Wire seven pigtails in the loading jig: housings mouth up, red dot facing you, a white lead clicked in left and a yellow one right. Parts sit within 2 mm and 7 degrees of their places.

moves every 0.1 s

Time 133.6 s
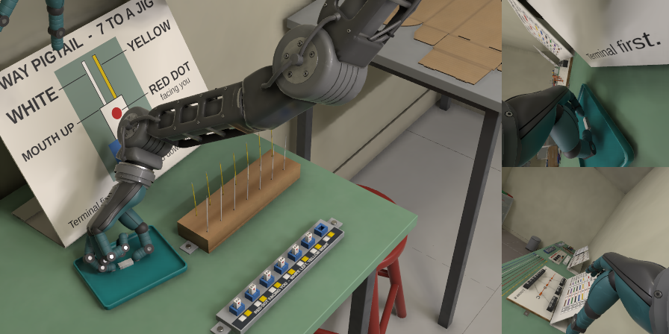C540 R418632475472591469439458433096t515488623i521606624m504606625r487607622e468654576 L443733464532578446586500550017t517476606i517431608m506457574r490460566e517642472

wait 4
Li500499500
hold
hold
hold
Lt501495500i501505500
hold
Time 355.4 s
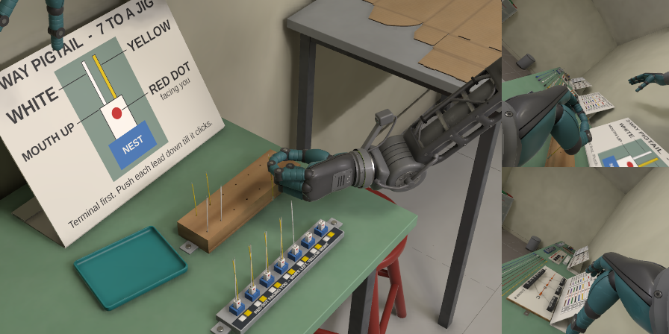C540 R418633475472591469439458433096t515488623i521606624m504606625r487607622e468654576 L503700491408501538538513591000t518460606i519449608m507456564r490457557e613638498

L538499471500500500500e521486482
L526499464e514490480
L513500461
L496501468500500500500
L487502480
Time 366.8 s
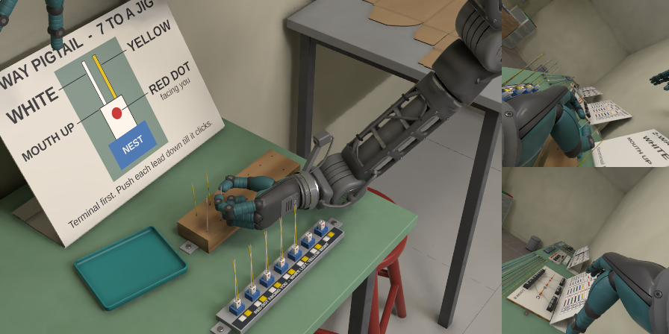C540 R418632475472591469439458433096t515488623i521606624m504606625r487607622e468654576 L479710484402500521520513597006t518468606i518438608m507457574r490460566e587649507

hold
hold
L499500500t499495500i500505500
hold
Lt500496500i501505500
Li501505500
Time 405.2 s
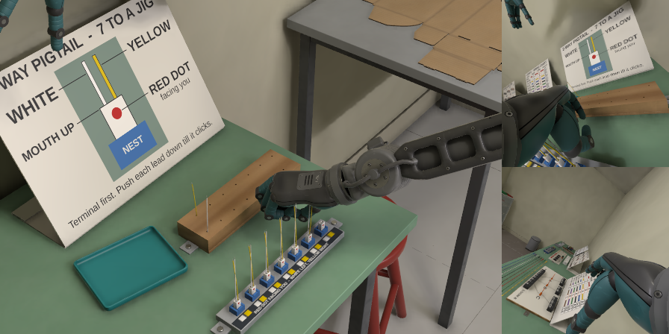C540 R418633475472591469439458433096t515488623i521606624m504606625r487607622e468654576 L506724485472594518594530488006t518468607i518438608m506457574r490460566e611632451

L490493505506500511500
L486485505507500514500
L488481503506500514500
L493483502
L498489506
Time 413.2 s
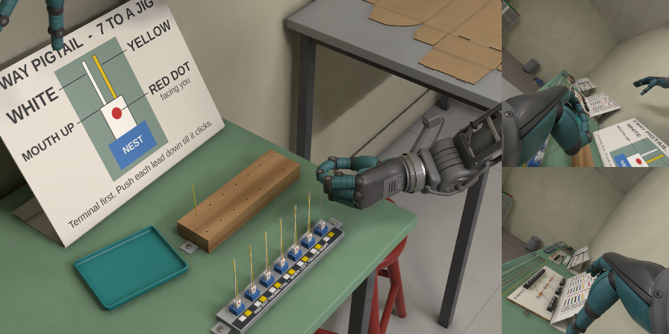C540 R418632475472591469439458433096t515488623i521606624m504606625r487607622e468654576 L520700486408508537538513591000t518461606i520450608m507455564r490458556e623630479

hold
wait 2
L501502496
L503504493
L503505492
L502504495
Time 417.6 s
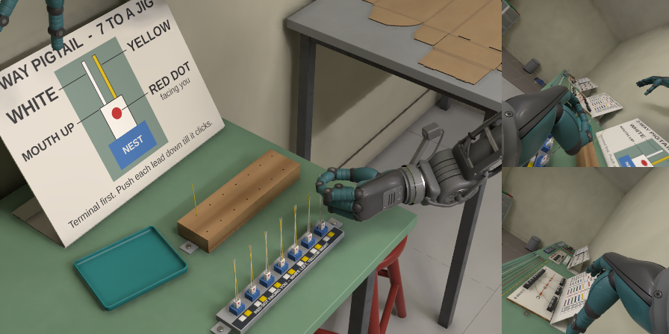C540 R418632475472591469439458433096t515488623i521606624m504606625r487607622e468654576 L519703483408508537538513591000t519460606i520450608m507455564r490458556e621632478

L499502499
hold
L500501501
L501501501
hold
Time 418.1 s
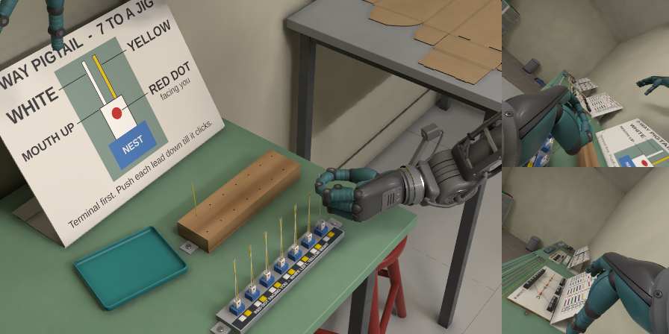C540 R418632475472591469439458433096t515488623i521606624m504606625r487607622e468654576 L519703483408508537538513591000t519460606i520450608m507455564r490458557e620632478

Lm500500501r500500501
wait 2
L501496501
L501492503
L502491508
L503494511
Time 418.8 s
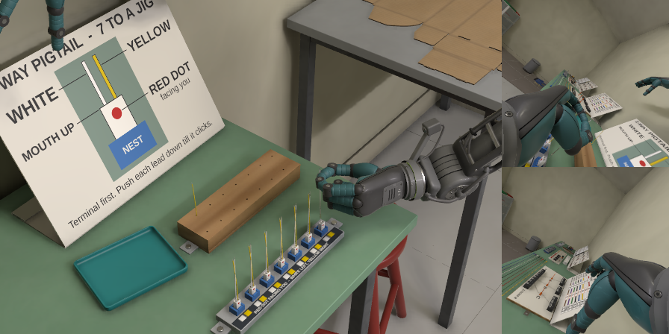C540 R418633475472591469439458433096t515488623i521606624m504606625r487607622e468654576 L520701484408508537538513591000t519460606i520450608m507455565r490458557e622631478

L502496509
hold
hold
hold
hold
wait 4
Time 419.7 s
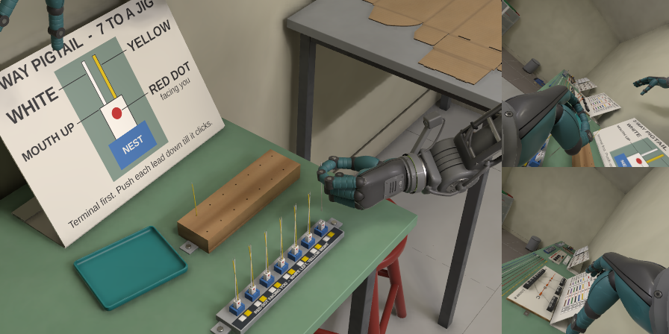C540 R418632475472591469439458433096t515488623i521606624m504606625r487607622e468654576 L520700486408508537538513591000t519460606i520450608m507455565r490458557e623630479

L501503495t499497498m500500501r500500501
L502505491
L501505490
L500503494
L499503497
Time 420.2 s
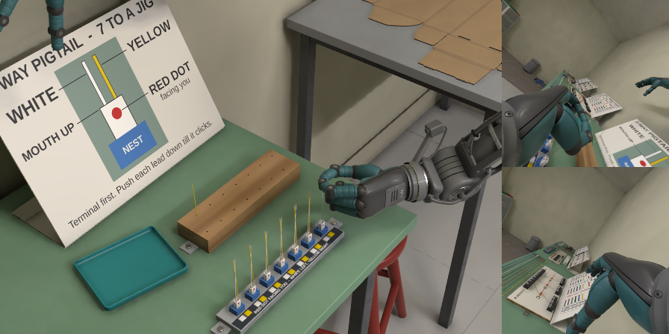C540 R418632475472591469439458433096t515488623i521606624m504606625r487607622e468654576 L520702483408508537538513591000t519461606i520450608m507455565r490458558e622631478

L499503499
L498503499
L497503499
L497502499
L497502500
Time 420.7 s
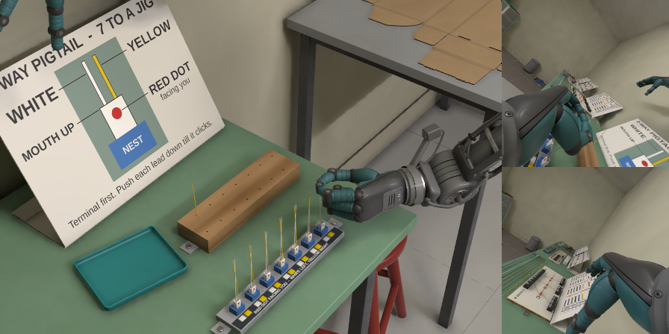C540 R418632475472591469439458433096t515488623i521606624m504606625r487607622e468654576 L519703482408508537538513591000t519461606i520450608m507455565r490458558e621632478

hold
L500502500
hold
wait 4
L501497502
L502492504
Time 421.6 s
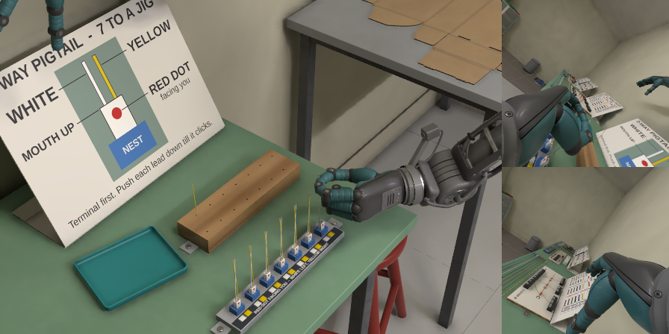C540 R418633475472591469439458433096t515488623i521606624m504606625r487607622e468654576 L519703483408508538538513591000t519461606i520450607m507455565r490458558e621632478

L503491509
L503493512
L502496510
hold
hold
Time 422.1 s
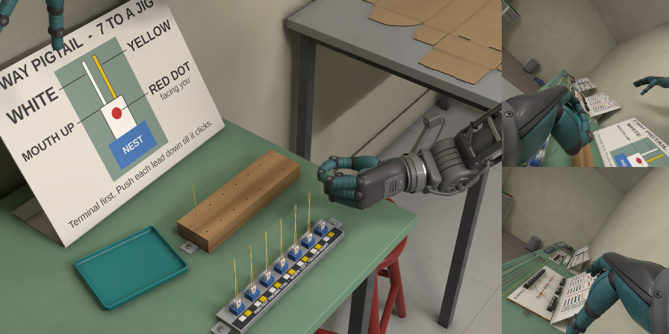C540 R418632475472591469439458433096t515488623i521606624m504606625r487607622e468654576 L520700486408508537538513591000t519461606i520450607m507455565r490458558e623630479

hold
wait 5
L501502495
L502504491
L503505490
L502503493
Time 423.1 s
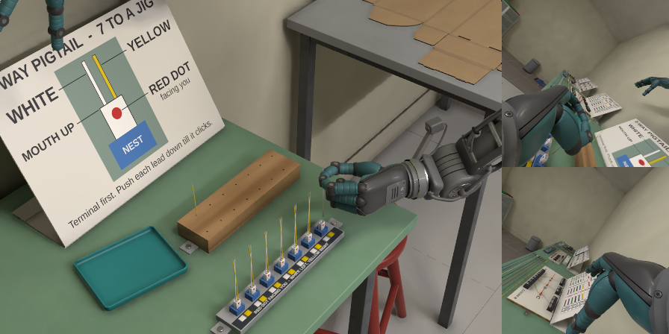C540 R418632475472591469439458433096t515488623i521606624m504606625r487607622e468654576 L521702483408508537538513591000t519461606i520450607m507455565r490458558e622631478

L500503497
L498503499t498497498
L497503500
L497503500
L497502499
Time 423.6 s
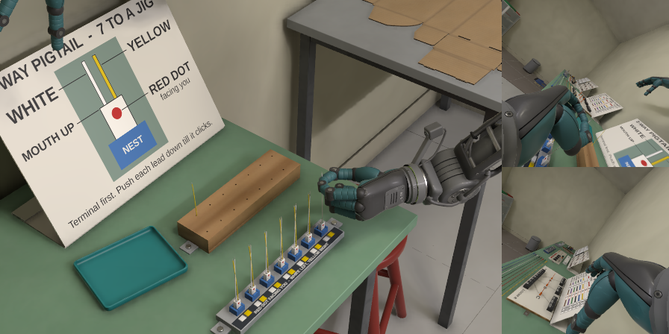C540 R418632475472591469439458433096t515488623i521606624m504606625r487607622e468654576 L520703483408508537538513591000t518461606i520450607m507455565r490458558e621632478

L497502499
hold
L500502500
hold
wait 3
Lt499496498i500505497m500500498r500500499
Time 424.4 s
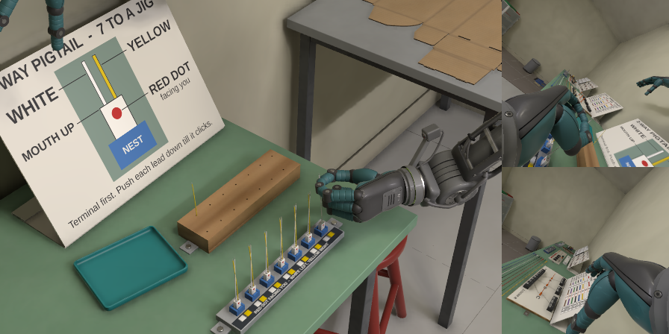C540 R418633475472591469439458433096t515488623i521606624m504606625r487607622e468654576 L519703482408508537538513591000t518461606i520450607m507455565r490458558e621632478

hold
Lr500499498
hold
Lt499497499i501504497m500500501r500500501
L501499501
L501494503
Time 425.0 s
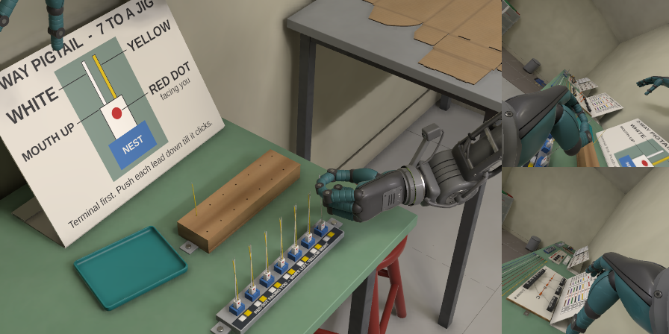C540 R418633475472591469439458433096t515488623i521606624m504606625r487607622e468654576 L519703482408508537538513591000t517461606i519450608m507455564r490457558e621632478

L502491507
L503492511
L503495511
hold
Lt501496498i501504498m500500501
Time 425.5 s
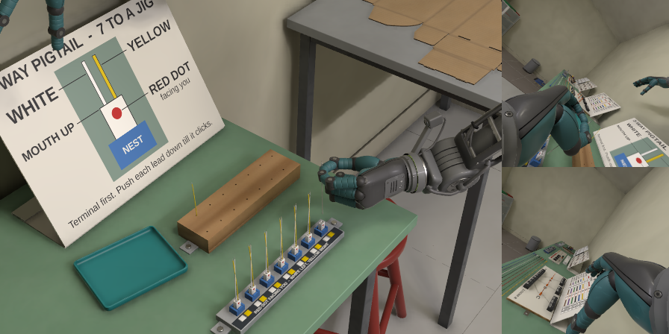C540 R418632475472591469439458433096t515488623i521606624m504606625r487607622e468654576 L520700486408508537538513591000t517461606i519450607m507455565r490458558e623630479

L500500500
hold
Lt501495498
hold
hold
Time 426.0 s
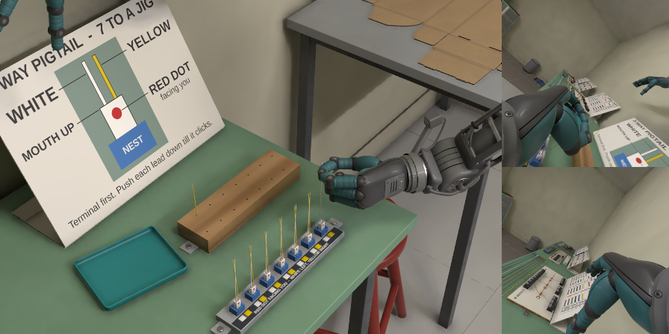C540 R418632475472591469439458433096t515488623i521606624m504606625r487607622e468654576 L520700486408508537538513591000t517461607i520450608m507455565r490458558e623630479

hold
hold
L501504497
L502507495
L501507495
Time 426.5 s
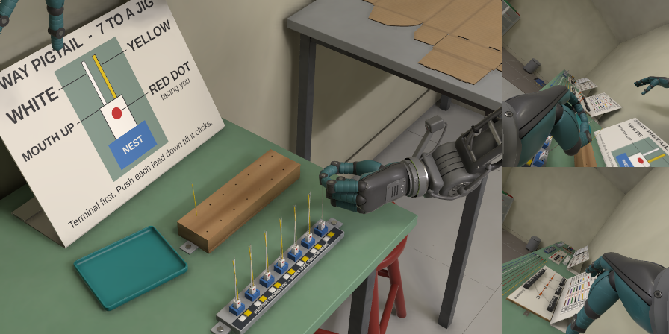C540 R418632475472591469439458433096t515488623i521606624m504606625r487607622e468654576 L521702485408508537538513591000t517461606i520450608m507455565r490458558e622631479

L498504497
L497503499
L497503499
L498503499
L498502499
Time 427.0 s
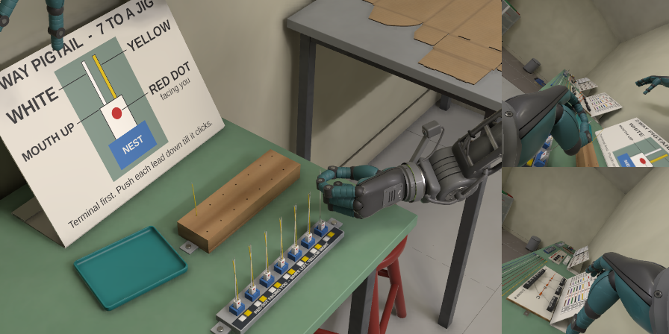C540 R418632475472591469439458433096t515488623i521606624m504606625r487607622e468654576 L520703484408508537538513591000t517461606i520450608m507455565r490458558e621632479

L499502500
hold
L500501500
hold
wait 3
L500497500
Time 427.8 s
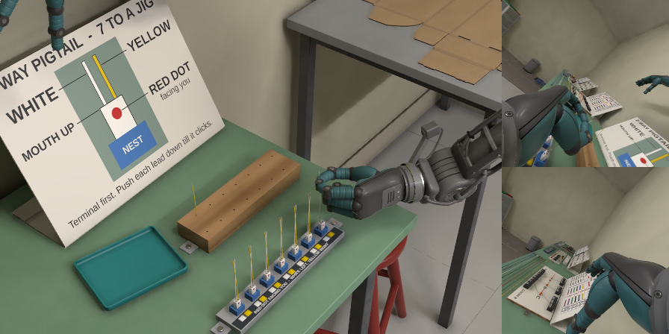C540 R418633475472591469439458433096t515488623i521606624m504606625r487607622e468654576 L519704484408508537538513591000t517461607i520450608m507455565r490458558e620633479

L500493501
L502491504
L503492506
L503495505
hold
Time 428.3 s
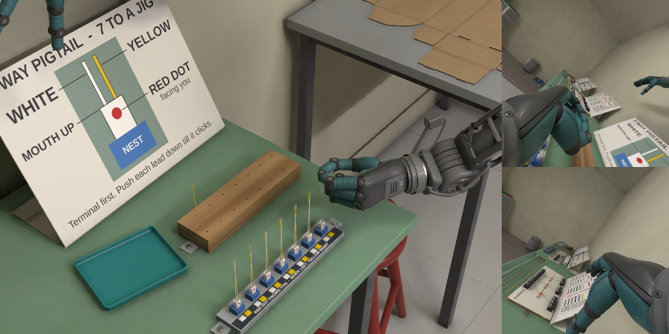C540 R418633475472591469439458433096t515488623i521606624m504606625r487607622e468654576 L520701486408508537538513591000t517461607i520450608m507455565r490458558e623630479

hold
hold
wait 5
L502503498
L504507495
L502507495
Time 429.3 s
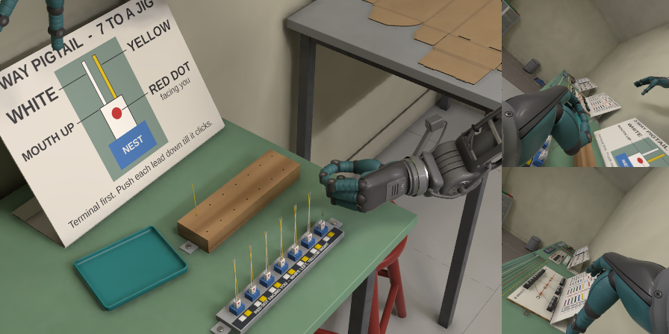C540 R418632475472591469439458433096t515488623i521606624m504606625r487607622e468654576 L521702485408508537538513591000t517461607i520450608m507455565r490458558e622631479

L499504497
L497503499
L497503500
L497502500
L498502499
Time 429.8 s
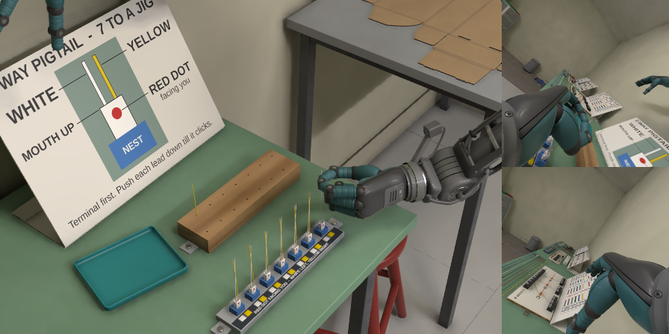C540 R418632475472591469439458433096t515488623i521606624m504606625r487607622e468654576 L520703484408508537538513591000t517461607i520450608m507455565r490458558e621632479

L499502499
hold
hold
hold
hold
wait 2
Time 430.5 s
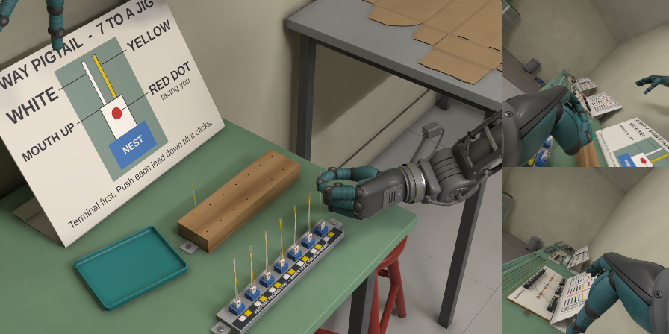C540 R418632475472591469439458433096t515488623i521606624m504606625r487607622e468654576 L520704484408508537538513591000t517461607i520450608m507455565r490458558e620632479

L500497500
L500493501
L501491504
L502492506
L502496506
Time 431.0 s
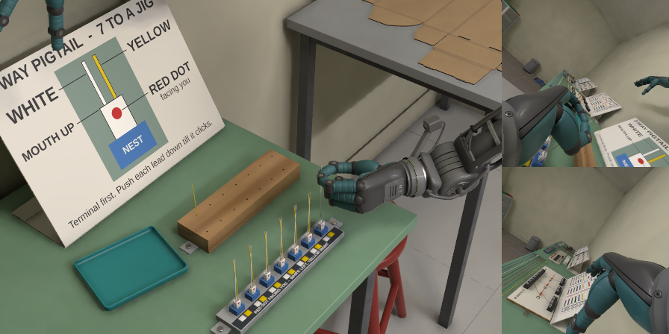C540 R418632475472591469439458433096t515488623i521606624m504606625r487607622e468654576 L520701486408508537538513591000t517461607i520450608m507455565r490458558e622631479

L501498502
hold
hold
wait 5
L502504498
L503507495
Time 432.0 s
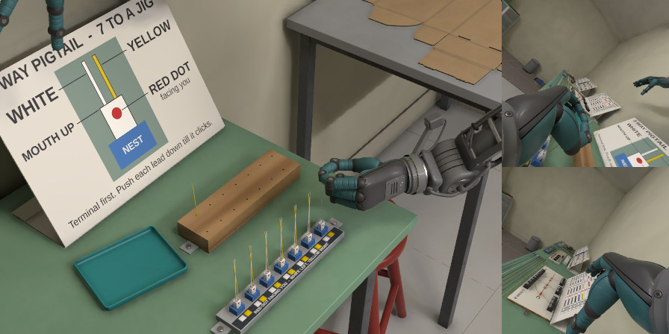C540 R418632475472591469439458433096t515488623i521606624m504606625r487607622e468654576 L521701486408508537538513591000t517461607i520450608m507455565r490458558e622630479

L501507496
L498504498
L497503499
L497503499
L497502499
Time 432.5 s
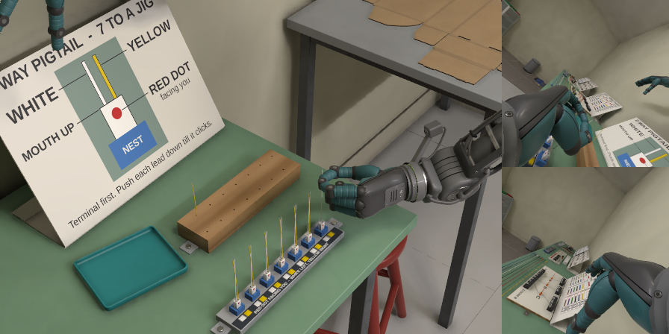C540 R418632475472591469439458433096t515488623i521606624m504606625r487607622e468654576 L520704484408508537538513591000t517461607i520450608m507455565r490458558e621632479

L498502499
hold
L500502500
hold
hold
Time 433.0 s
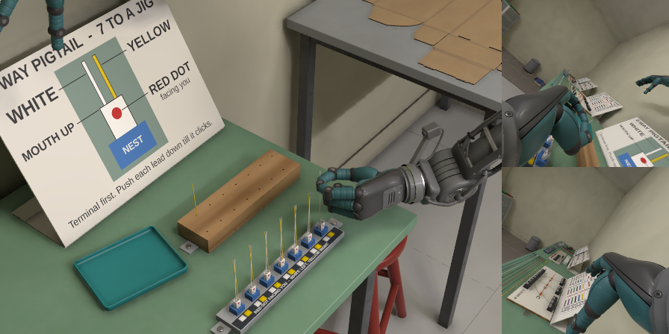C540 R418632475472591469439458433096t515488623i521606624m504606625r487607622e468654576 L520704484408508537538513591000t517461607i520450608m507455565r490458558e620633479

hold
hold
hold
L500496500
L501492501
L502491503
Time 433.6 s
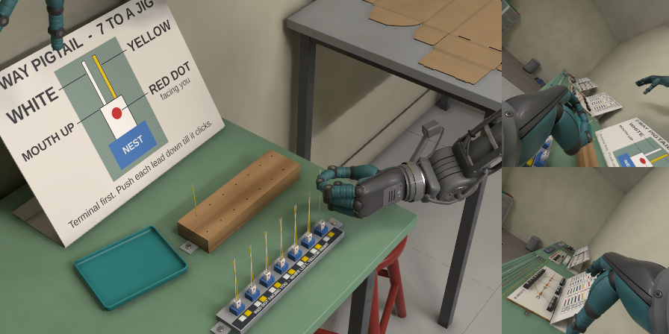C540 R418632475472591469439458433096t515488623i521606624m504606625r487607622e468654576 L520703484408508537538513591000t517461607i520450608m507455565r490458558e621632479

L503493506
L502496505
hold
hold
hold
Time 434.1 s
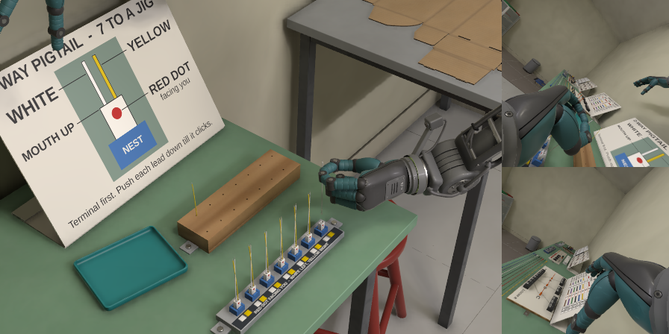C540 R418632475472591469439458433096t515488623i521606624m504606625r487607622e468654576 L521701486408508537538513591000t517461607i520450608m507455565r490458558e622630479

hold
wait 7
L502505498
L503509495
L502509495
L499506497
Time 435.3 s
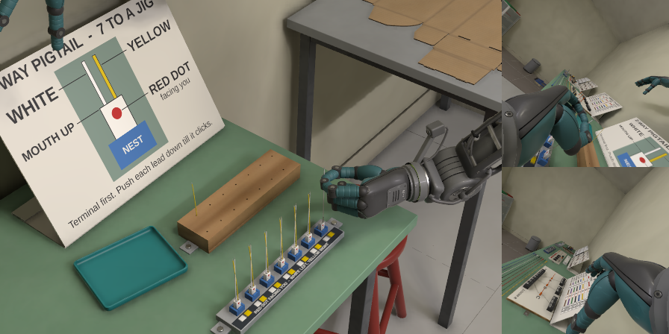C540 R418632475472591469439458433096t515488623i521606624m504606625r487607622e468654576 L521704484408508538538513591000t517461607i520450608m507455565r490458558e621632479

L497503499
L497502499
L497502499
hold
L499502500
